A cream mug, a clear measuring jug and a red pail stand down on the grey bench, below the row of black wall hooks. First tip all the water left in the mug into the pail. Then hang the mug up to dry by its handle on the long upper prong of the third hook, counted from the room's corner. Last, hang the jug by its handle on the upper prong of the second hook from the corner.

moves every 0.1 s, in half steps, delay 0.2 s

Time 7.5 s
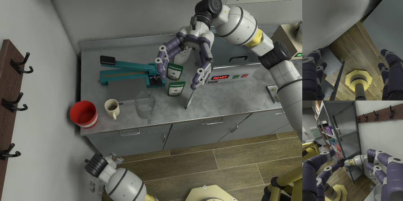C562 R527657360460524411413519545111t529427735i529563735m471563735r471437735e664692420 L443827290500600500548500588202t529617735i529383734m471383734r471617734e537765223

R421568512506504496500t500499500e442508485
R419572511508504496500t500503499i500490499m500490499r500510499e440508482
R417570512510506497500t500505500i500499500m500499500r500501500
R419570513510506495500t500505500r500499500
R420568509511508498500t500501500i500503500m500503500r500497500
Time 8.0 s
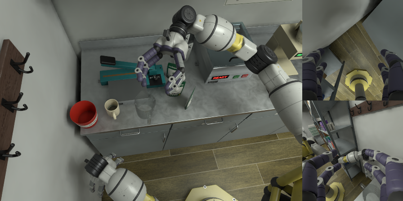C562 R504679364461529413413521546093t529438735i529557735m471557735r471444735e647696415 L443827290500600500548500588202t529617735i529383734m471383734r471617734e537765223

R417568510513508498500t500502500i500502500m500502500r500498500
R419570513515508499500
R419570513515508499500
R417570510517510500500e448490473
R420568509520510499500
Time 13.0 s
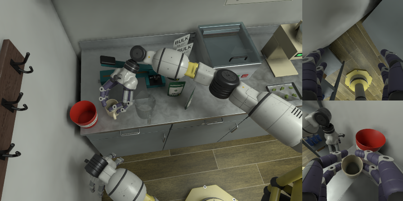C562 R450753375451559435420500560024t529472730i529521728m471547734r471450734e600707385 L443827290500600500548500588202t529617735i529383734m471383734r471617734e537766223

Rt500497500i500503501m500477494r500526494
hold
Rt500499500
Rt500502500i500498499m500474493r500529493
Rt500503500i500497499m500472493r500530493
Rt500503499m500472492
Rt500501500
Rt500499500i500501500m500474493r500529493
Rm500475493r500528493
Rt500498501i500502501m500476494r500527494
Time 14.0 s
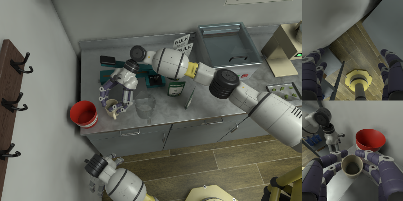C562 R450753375451559435420500560028t529470731i529523729m471547734r471450734e600707385 L443827290500600500548500588202t529617735i529383734m471383734r471617734e537766223

Ri500502501
hold
Ri500501500r500526494
hold
hold
hold
hold
Rr500527494
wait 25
R499490496
R498478493
R498460487e510478508
R499448485500502500500e512470515
R499444478499508497500
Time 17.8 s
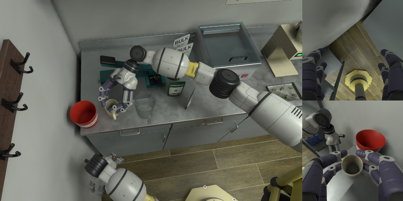C562 R450750374451558435420500560029t529470731i529524729m471547734r471450734e601705386 L443827290500600500548500588202t529617735i529383734m471383734r471617734e537765223

R495452473495518496500
R491464467493526495500
R492476465491532495500
R488486464489534496500
R488488464487534495500
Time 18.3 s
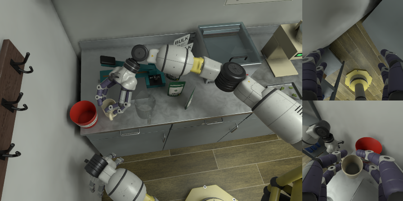C562 R447739367444559442430505572029t529470731i529524729m471547734r471450734e611700395 L443827290500600500548500588202t529617735i529383734m471383734r471617734e537766223

R487488461487536495500
R487482459489536496500
R487482461489534494500
R484484462489534494500
R481486463489534494500
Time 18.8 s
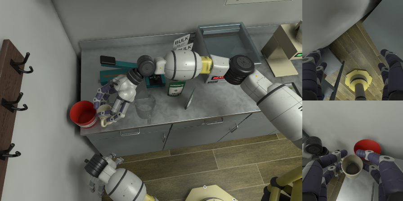C562 R443736357430557457458516590029t529470731i529524729m471547734r471450734e619694401 L443827290500600500548500588202t529617735i529383734m471383734r471617734e537765223

R481486463489534494500
R479484465490534492500
R478486468490534492500e472414466
R475486470490536492500
R474488471492536493500
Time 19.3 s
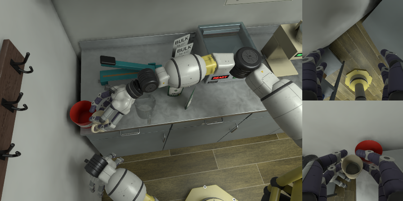C562 R437733349423558475490527596029t529470731i529524729m471547734r471450734e616675397 L443827290500600500548500588202t529617735i529383734m471383734r471617734e537765223

R470490476493536491500
R466492481493534491500
R463492484492536493500
R462496488492536493500
R460496492494532493500
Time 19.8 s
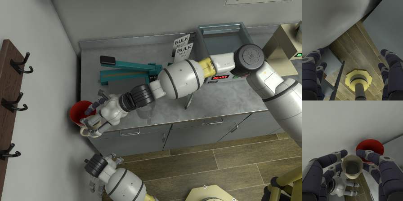C562 R429731344422562495522535591029t529470731i529524729m471547734r471451734e604662383 L443827290500600500548500588202t529617735i529383734m471383734r471617734e537765223

R462498499495526496500r500526494
R470500500497520497500
R480500501498512499500
R491498501500506500500
hold
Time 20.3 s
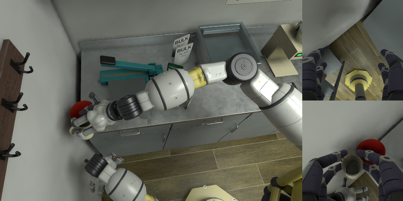C562 R420732343426566509545539581029t529470731i529524729m471547734r471451734e594661371 L443827290500600500548500588202t529617735i529383734m471383734r471617734e537765223

R500496500
hold
hold
hold
hold
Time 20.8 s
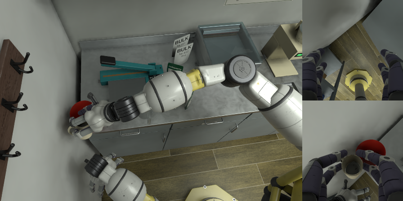C562 R419731343426566511546539580029t529470731i529524729m471547734r471451734e593660370 L443827290500600500548500588202t529617735i529383734m471383734r471617734e537765223

hold
hold
hold
hold
hold
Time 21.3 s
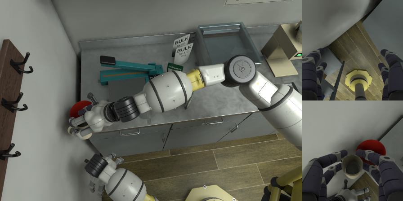C562 R419731343426566511546539580029t529470731i529524729m471547734r471451734e593660370 L443827290500600500548500588202t529617735i529383734m471383734r471617734e537765223

hold
hold
hold
hold
hold
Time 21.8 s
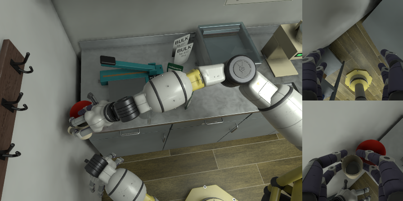C562 R419731343426566511546539580029t529470731i529524729m471547734r471451734e593660370 L443827290500600500548500588202t529617735i529383734m471383734r471617734e537765223

hold
hold
hold
hold
hold
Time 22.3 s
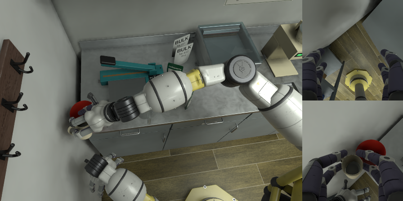C562 R419732343426566511546539580029t529470731i529524729m471547734r471451734e593660370 L443827290500600500548500588202t529617735i529383734m471383734r471617734e537765223

hold
hold
hold
hold
R499498502495502502500
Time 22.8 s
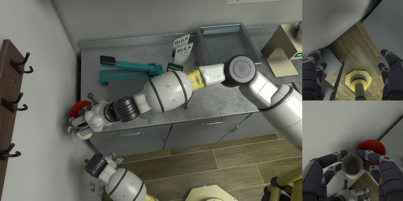C562 R419731343426566511546539580029t529470731i529524729m471547734r471451734e593660370 L443827290500600500548500588202t529617735i529383734m471383734r471617734e537765223

R500496506492504504500e506498507
R499496515485508507500
R497494520479512510500
R494494528474516514500
R492494529471518515500
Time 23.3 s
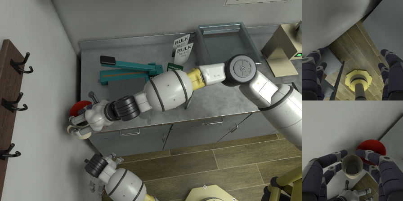C562 R419731346423563509549548573029t529470731i529524729m471547734r471451734e595662373 L443827290500600500548500588202t529617735i529383734m471383734r471617734e537765223

R494494528469516516500
R494494528469516516500
R494492528469518516500
R493494525470518517500e516526525
R494496521474514514500
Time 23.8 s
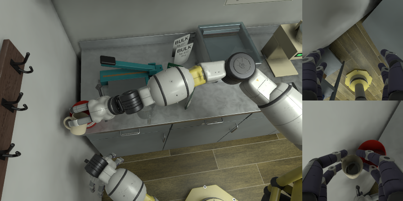C562 R417729352417555506551570551029t529470731i529524729m471547734r471451734e599669381 L443827290500600500548500588202t529617735i529383734m471383734r471617734e538765223

R498498518478512513500
R498500516481510512500
R498504512481510512500
R498500512481508512500
R498500510483508513500
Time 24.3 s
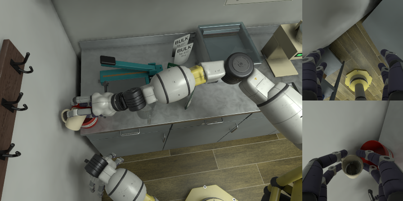C562 R415729358412546506546585526029t529470731i529524729m471548734r471451734e602677385 L443827290500600500548500588202t529617735i529383734m471383734r471617734e537765223

R498496510484508515500
R499494508484508515500
R501494509484506515500
R500492506484506515500
R501496503483506513500t500507499i500493499m500467493r500532493e510548512
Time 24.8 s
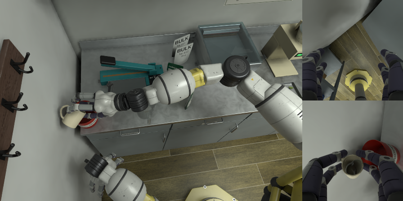C562 R415728360407537507538592510029t529470731i529524729m471548734r471452734e605688390 L443827290500600500548500588202t529617735i529383734m471383734r471617734e537765223

R501498503479506510500
R505500504478506507500m500467492
R505502504477508504500t500501500i500499500m500468492r500529493
R506504502477508504500t500486505i500520507m500486499r500511500
R504502501479506505500m500484499r500512499
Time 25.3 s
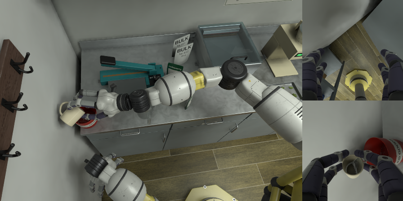C562 R415727362406533507532594491016t529476730i529518728m471549735r471453735e607698392 L443827290500600500548500588202t529617735i529383734m471383734r471617734e537765223

R503504503480508503500m500482498r500515498e502524501
R502504505478508503500m500478497r500516497
R501502503480508503500m500476495r500518496
R502504505480508503500m500474495r500520496
R500498506479508505500m500472494r500522495
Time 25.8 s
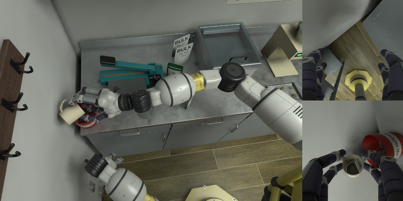C562 R416728362406532507529592472049t529463735i529537735m471550737r471453737e608704392 L443827290500600500548500588202t529617735i529383734m471383734r471617734e537765223

R502496507479508505500m500470493r500523495
R501488509478506507500m500468492r500525494e507518505
R501482509478504509500m500466491r500527493e509520505
R502484507482502508500m500464490r500529493
R502486505489502507500m500462489r500531492
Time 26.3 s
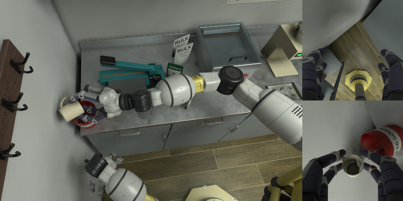C562 R416727364405530508523585453049t529463735i529537735m471549737r471453737e609710393 L443827290500600500548500588202t529617735i529383734m471383734r471617734e538766223

Rm500461488r500532491
Rm500459487r500534490
R498500499499500502500m500457487r500536490
R500498500m500456486r500538489
Rm500454485r500540488
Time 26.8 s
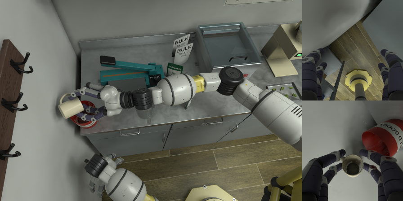C562 R416725365404527507520583447049t529463735i529537735m471548736r471452737e610712393 L443827290500600500548500588202t529617735i529383734m471383734r471617734e537765223

Rm500453484r500541487
Rm500451483r500543486
Rm500449482r500544485
Rm500448481r500546484
Rm500446480r500548483
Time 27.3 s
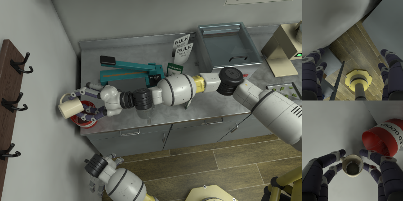C562 R416725365404527507520583447049t529463735i529537735m471548736r471452736e610712393 L443827290500600500548500588202t529617735i529383734m471383734r471617734e537765223

Rm500445479r500549482
Rm500444479r500551481
Rr500552480
Rr500553480
Rr500554479
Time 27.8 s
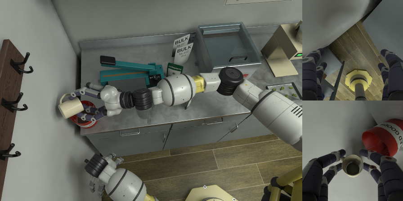C562 R416725365404527507520583447049t529463735i529537735m471548736r471452736e610712393 L443827290500600500548500588202t529617735i529383734m471383734r471617734e537765223

R501496498r500555479
R505488493r500556479
R508474484502498501500
R514454473504496499500
R520436463505494498500e503448510
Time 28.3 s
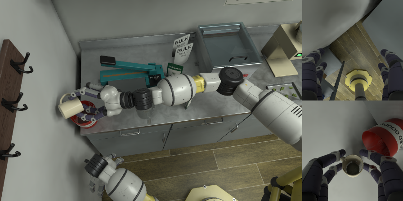C562 R417723364404527506520583448049t529463735i529537735m471548736r471453736e610711393 L443827290500600500548500588202t529617735i529383734m471383734r471617734e537765223

R525418454506492496500e503432510
R528406446508490495500e505422508 Le501498498
R530402441508488495500e506418507 Le501502498
R530406441508486495500e507420505
R530406443508484496500e509424503
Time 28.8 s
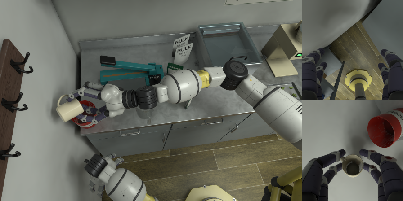C562 R423705353404529503525586455049t529463735i529538735m471548736r471453736e611695395 L443827290500600500548500588202t529617735i529383734m471383734r471617734e537765223

R531404445508482496500e510426502
R531402445510482497500e513430500
R531404445510480497500e513432498
R529404445509478499500e512434496
R531402445508478501500e512442496
